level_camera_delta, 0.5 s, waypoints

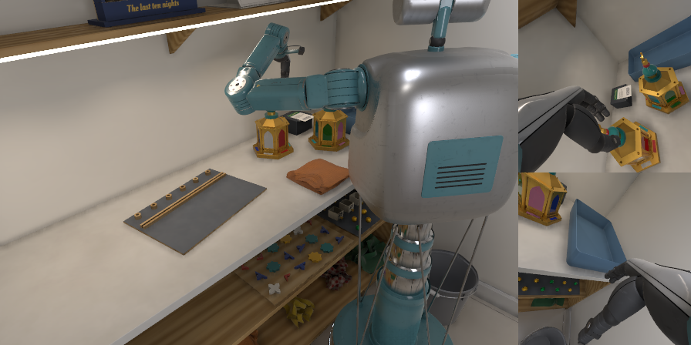R 662 591 1333, 0 100 0, -8 0 100, 96, tips 15 -12 123, 21 106 124, 4 106 125. L 74 413 1412, -4 100 1, -17 1 -99, 40, tips 15 -19 124, 21 -74 126, 4 -74 125. Base. Camera 733, -3 50 87, 100 6 0

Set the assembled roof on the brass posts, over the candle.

R500500500 L502500498500500500499t500500500i500500500m500500500 B500500500
